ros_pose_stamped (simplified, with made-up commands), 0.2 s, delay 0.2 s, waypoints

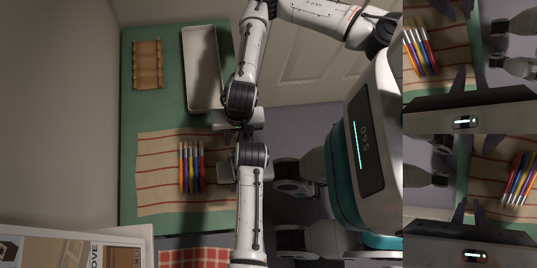R 374 -112 793, 0 0 -100, 99 10 0, 24. L 357 25 793, 1 0 -100, -100 -10 -1, 24. Base. Camera 426 236 1674, 4 -38 -92, -100 -4 -3
right_pose: {position: {x: 0.3736, y: -0.1122, z: 0.7933}, orientation: {x: 0.671, y: 0.742, z: 0.002, w: 0.001}}
right_gripper: {position: 0.0238}
left_pose: {position: {x: 0.3569, y: 0.0246, z: 0.7933}, orientation: {x: -0.741, y: 0.671, z: -0.002, w: 0.003}}
left_gripper: {position: 0.0237}
base: {forward: 0.0000, left: 0.0000, turn_left: 0.000}

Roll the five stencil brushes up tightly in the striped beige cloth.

right_pose: {position: {x: 0.3814, y: -0.1115, z: 0.7912}, orientation: {x: 0.669, y: 0.743, z: 0.000, w: 0.001}}
right_gripper: {position: 0.0067}
left_pose: {position: {x: 0.3650, y: 0.0247, z: 0.7924}, orientation: {x: -0.742, y: 0.671, z: 0.001, w: -0.002}}
left_gripper: {position: 0.0081}
base: {forward: 0.0002, left: 0.0000, turn_left: 0.000}
